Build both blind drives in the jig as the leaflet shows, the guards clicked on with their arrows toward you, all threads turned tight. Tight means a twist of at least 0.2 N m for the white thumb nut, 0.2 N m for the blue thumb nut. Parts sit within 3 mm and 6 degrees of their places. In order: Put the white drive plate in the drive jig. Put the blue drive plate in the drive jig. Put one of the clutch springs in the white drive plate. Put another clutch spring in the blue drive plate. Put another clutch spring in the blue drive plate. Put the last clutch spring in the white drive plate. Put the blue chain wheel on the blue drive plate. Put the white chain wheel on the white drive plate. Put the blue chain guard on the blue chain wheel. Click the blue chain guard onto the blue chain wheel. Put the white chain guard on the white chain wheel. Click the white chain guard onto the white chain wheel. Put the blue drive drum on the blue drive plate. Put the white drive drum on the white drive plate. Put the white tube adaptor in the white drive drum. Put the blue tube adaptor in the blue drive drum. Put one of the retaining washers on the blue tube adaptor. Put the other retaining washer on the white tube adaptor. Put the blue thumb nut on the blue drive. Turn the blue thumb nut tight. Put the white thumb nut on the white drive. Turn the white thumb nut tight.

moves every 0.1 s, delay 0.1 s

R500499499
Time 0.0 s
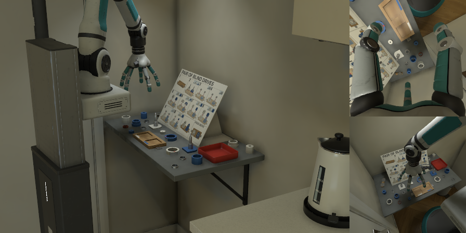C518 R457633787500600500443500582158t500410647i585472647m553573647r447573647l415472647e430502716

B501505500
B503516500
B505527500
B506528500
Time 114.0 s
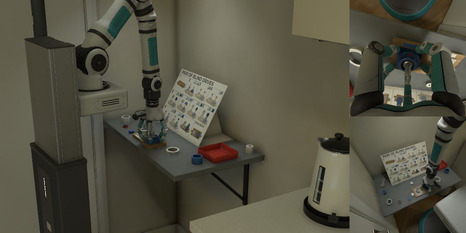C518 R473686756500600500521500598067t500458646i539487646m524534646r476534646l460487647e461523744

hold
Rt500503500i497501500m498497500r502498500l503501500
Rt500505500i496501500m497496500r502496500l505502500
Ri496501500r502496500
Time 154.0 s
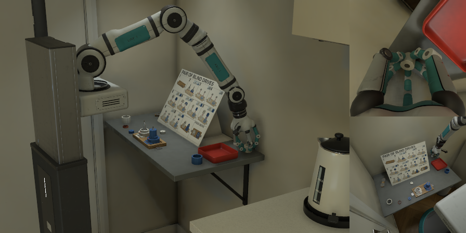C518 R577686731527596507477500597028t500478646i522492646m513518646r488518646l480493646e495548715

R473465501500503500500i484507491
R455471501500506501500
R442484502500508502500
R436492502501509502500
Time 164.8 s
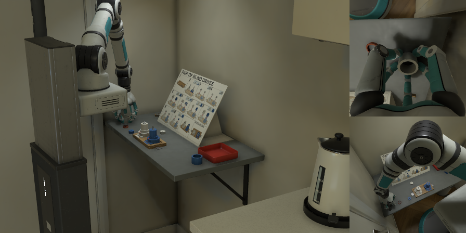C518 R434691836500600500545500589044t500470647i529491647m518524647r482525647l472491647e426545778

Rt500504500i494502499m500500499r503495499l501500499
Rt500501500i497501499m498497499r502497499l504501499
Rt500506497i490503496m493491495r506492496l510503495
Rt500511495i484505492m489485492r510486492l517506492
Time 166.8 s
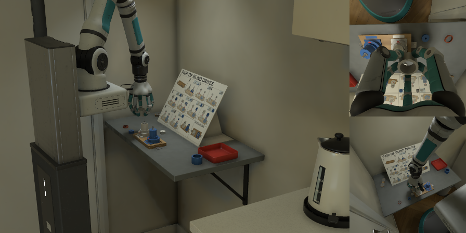C518 R460664780500600501545500589040t500473646i527491647m517523646r484523646l474492647e438510740

R506501488
R503501495
R502500497
hold
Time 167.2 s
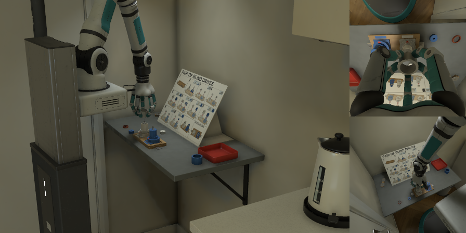C518 R462664777500600500545500589040t500473646i527491647m517523646r484523646l474492647e439510738

R500499498
hold
hold
hold
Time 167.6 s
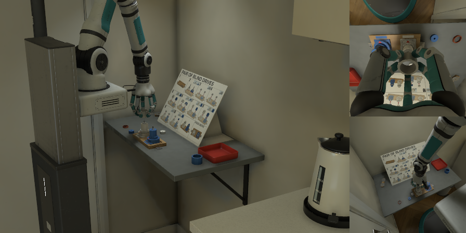C518 R462664777500600500545500589040t500473646i527491647m517523646r484523646l474492647e439510738

hold
hold
R500508499
R500517500
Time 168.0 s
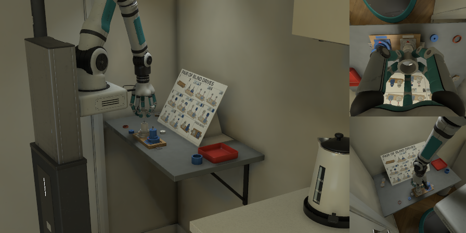C518 R462665777500600500545500589040t500473646i527491647m517523646r484523646l474492647e440510740

R500520500
R500516499
R500512498
R500510498
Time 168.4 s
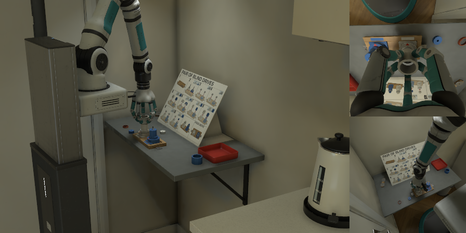C518 R462673777500600500545500589040t500473646i527491647m517523646r484523646l474492647e443515746

R500512499
R500514499501499500500i481505491r512485492l519506491
R500514499
R500511499
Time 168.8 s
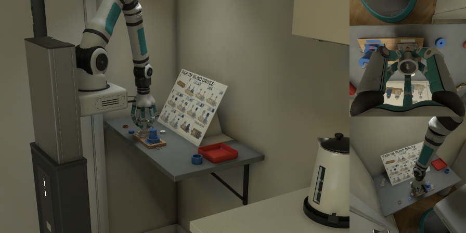C518 R462679777500600500544500590040t500472646i527491647m517523646r484523647l474492647e446519750

R499506498
hold
hold
Rt500510496i485504494m491488494r508488494l515504494
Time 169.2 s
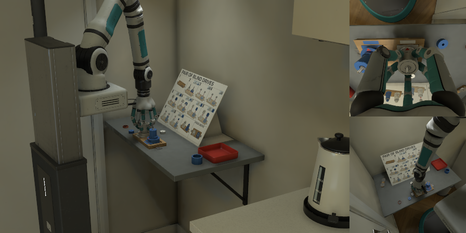C518 R462680777500600500545500590040t500473646i527491647m517523646r484523647l474492647e447520751

Rt500503498i495501498m497496498r503496498l505502498
Rt500499500i501500500m500501500r500501500l499500500
hold
Rt500499500m500501500r500501500
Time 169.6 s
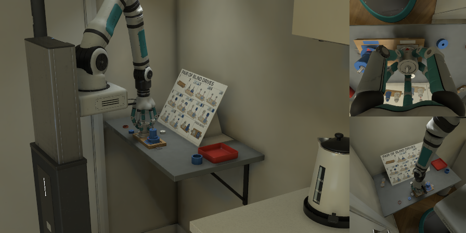C518 R462680777500600500544500590043t500471646i528491647m518524647r483524647l472492647e447520751

Rt500499500i501500500l499500500
Rt500497500i503499500m502502500r498502500l498499500
Rt500493500i507497499m504505499r495506499l493497499
Rt500492500i508497499m505507499r494507499l492497499
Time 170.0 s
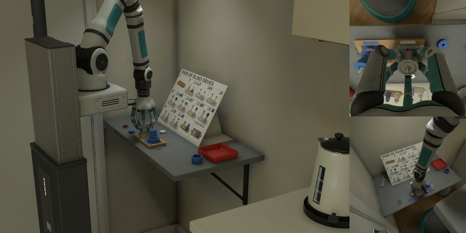C518 R462681777500600500545500590048t500468646i531490647m519526647r482526647l470491647e447520751

Ri505498500m503505500r496505500l493497500
Rr498502500
Rl499499500
R500498499
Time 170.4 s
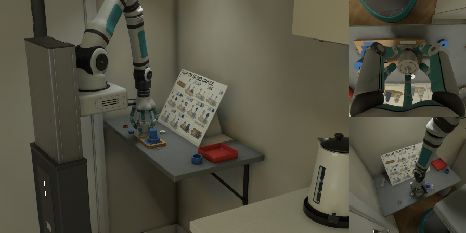C518 R462681777500600500545500590060t500462646i536488647m522531647r478531646l464488646e447520751

R500494499
R500488499
R500473499
R502461496500501500500
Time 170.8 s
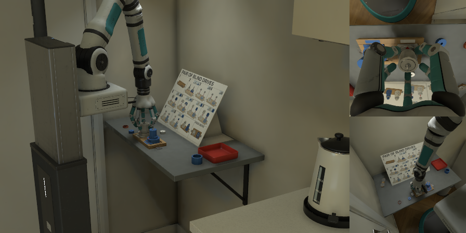C518 R462675777500600500545500590060t500462646i536488647m522531647r478531646l464488646e444516747

R511462484500504500500
R522473470500507500500
R531488460500509500500
R536500455499510500500
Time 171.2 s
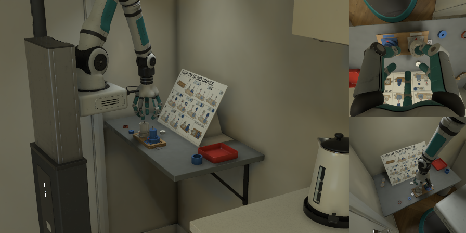C518 R472664764500600501554499584060t500462646i536488647m522531647r478531646l464488646e443508733

R537506452499510500500
R537507452500510500500
R537506452500511499500
R537506451499511499500
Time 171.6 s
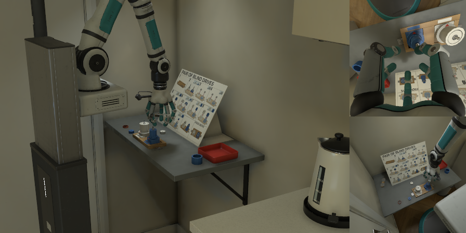C518 R488666744500600501566500575060t500462646i536488647m522531647r478531646l464488646e453509724

R538506451499511499500
R538507452499511499500
R537507452499511500500
R537506452499510500500
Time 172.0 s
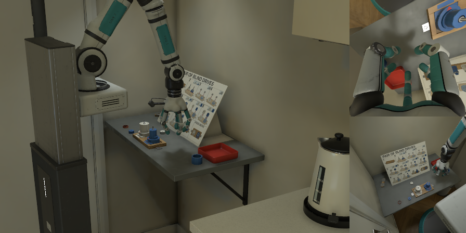C518 R502669726499600500576500565060t500462646i536488647m522531647r478531646l464488646e463513714

R538506451500510499500
R537508453500510499500
R530516461499509499500
R522523471499507500500
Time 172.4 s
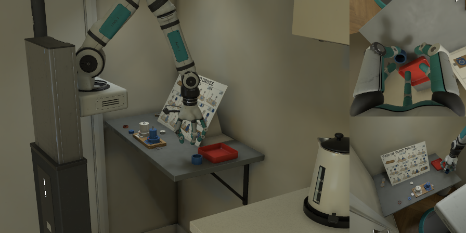C518 R518674706500600501585500552060t500462646i536488647m522531647r478531646l464488646e473518704

R511521485
R503515495499501499500
R499509500
R499504500
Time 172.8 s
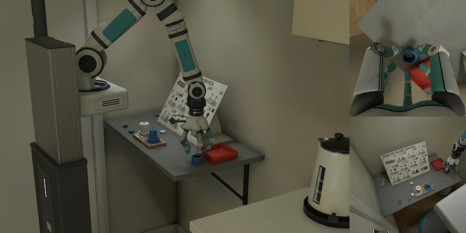C518 R520680703500600500586500550060t500462646i536488647m522531647r478531646l464488646e479524702

hold
hold
hold
hold
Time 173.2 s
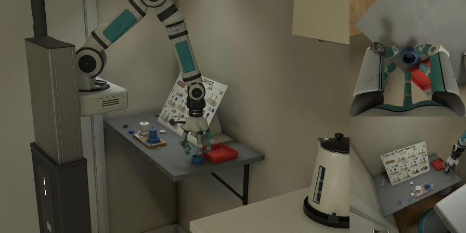C518 R520681703500600500587500550060t500462646i536488647m522531647r478531646l464488646e480524702

hold
hold
hold
hold
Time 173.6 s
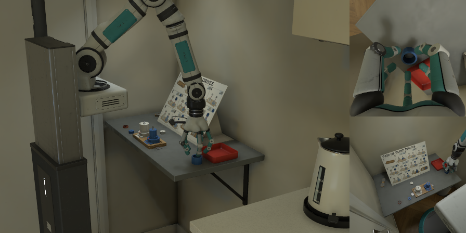C518 R520681703500600500586500550060t500462646i536488647m522531647r478531646l464488646e480524702

hold
R499499500
hold
hold
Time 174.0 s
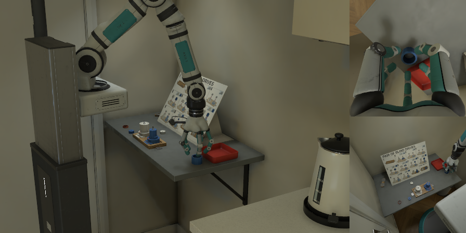C518 R520681703500600500586500550060t500462646i536488647m522531647r478531646l464488646e480524702

R498506500
R498514500
R499519500
R500520500
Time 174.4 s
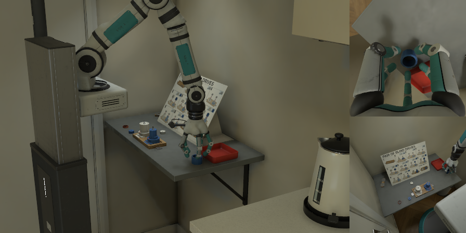C518 R519686704500600500587500550060t500462646i536488647m522531647r478531646l464488646e483528703

R499516500
R499511500
hold
hold
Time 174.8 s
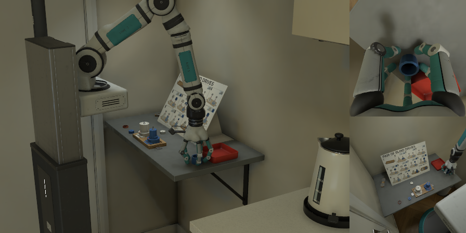C518 R519691704500600500586500550060t500462646i536488647m522531647r478531646l464488646e487532703

R499499499
hold
Rt500501500i498501500m499498500r501499500l501501500
Rt500505500i495502500m497496500r503496500l504502500
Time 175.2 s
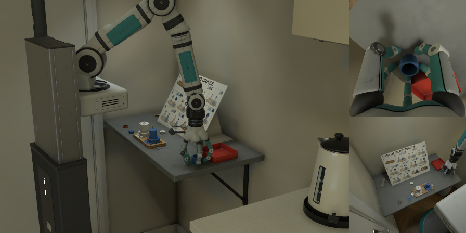C518 R519691703500600500586500550060t500462646i536488647m522531647r478531646l464488646e487532703

Ri495502500m497496500
Rt500505500i495502500m497496500r502496500l504501500
Rt500505500i495502500m497496500r503496500l504501500
Rt500505500i495502500m497496500r503496500l504501500
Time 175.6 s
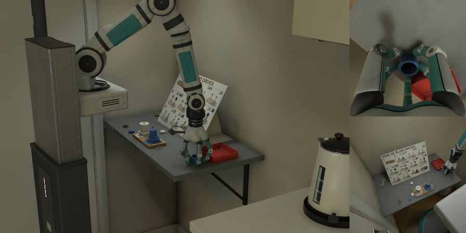C518 R519691703500600500586500550049t500468646i530490647m519526647r481526647l469490646e487532703

Rt500505500i495502500m497496500r503496500l504501500
Rt500505500i494502500m497496500r503496500l504501500
Rt500499500i499500499m500499500r500500499l504501500
Rt500501500i497501499m499498499r502498499l501500500
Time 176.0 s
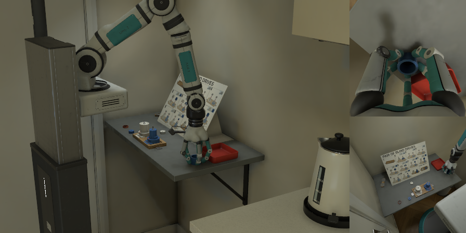C518 R519691703500600500586500550043t500471647i527492648m517524647r482524647l472491647e486532703

Rt500506497i490503496m494492496r506492496l507502497
Rt500512495i483505492m490487492r510486493l513505493
R499499500t500514493i480506490m488484490r512484491l517506491
R496495503t500513494m489485491
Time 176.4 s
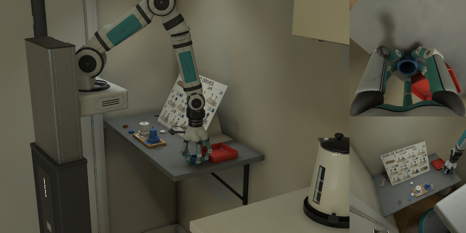C518 R519691704500600500587500550040t500473646i525492646m516522646r483523646l473491646e487532703

R492491508i482506491
R483486519
R473482529
R467479536
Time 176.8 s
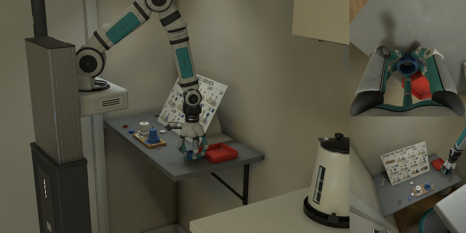C518 R513686711500600500587500550040t500473646i525492646m516522646r483523646l473491646e481526708

R464478539
R463477540
R463477540
R463477540501499501500
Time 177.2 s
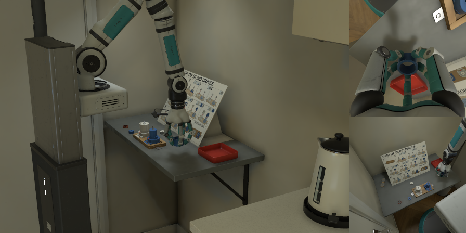C518 R496675731501600499586500550040t500473646i525492646m516522646r483523646l473491646e468517719

R464477539
R464477539
R464478539
R466481536
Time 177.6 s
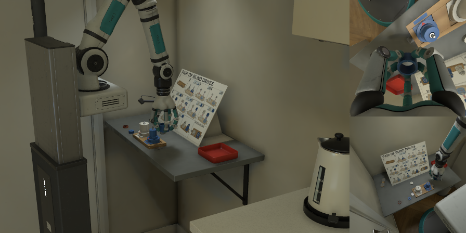C518 R482667745500600500586500551040t500473646i525492646m516522646r483523646l473491646e452509725

R471485531
R481493521
R490499511
R496502505
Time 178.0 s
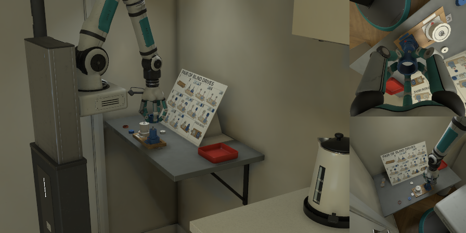C518 R473664755500600500586500551040t500473646i525492646m516522646r483523646l473491646e445507728

R498501502
hold
hold
hold
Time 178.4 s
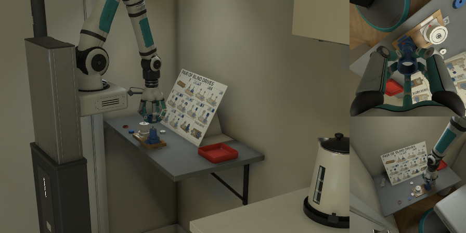C518 R473664756500600500586500551040t500473646i525492646m516522646r483523646l473491646e445507728

hold
hold
hold
hold
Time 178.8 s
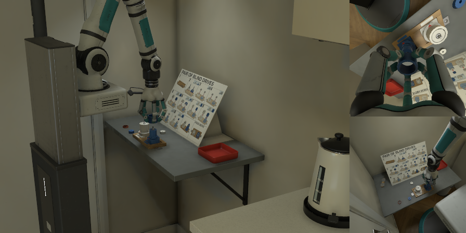C518 R473664756500600500586500551040t500473646i525492646m516522646r483523646l473491646e445507728

hold
hold
R501499498
hold
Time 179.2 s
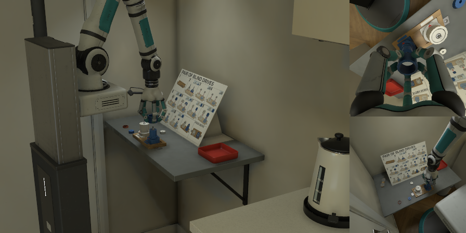C518 R473664756500600500586500551040t500473646i525492646m516522646r483523646l473491646e445507728

hold
hold
R500509498
R500518498
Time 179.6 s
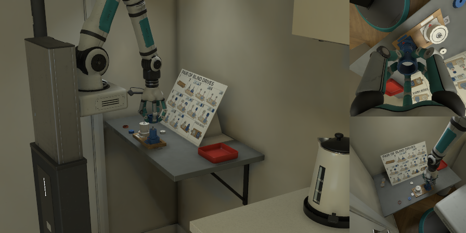C518 R473665756500600500586500551040t500473646i525492646m516522646r483523646l473491646e446508729

R500520499
R500516499
R500512498
R500510498
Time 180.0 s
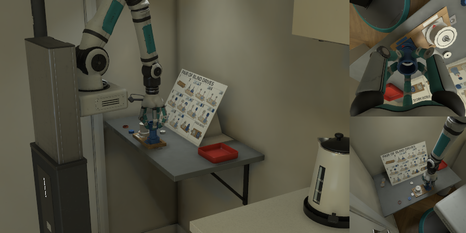C518 R473673756500600500586500551040t500473646i525492646m516522646r483523646l473491646e452513735

R500511499
R499514499
R499514499
R499512498
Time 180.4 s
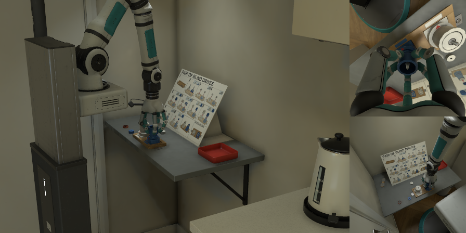C518 R473679756500600500586500551040t500473646i525492646m516522646r483523646l473491646e456517739

R500506498
hold
R500500499
hold
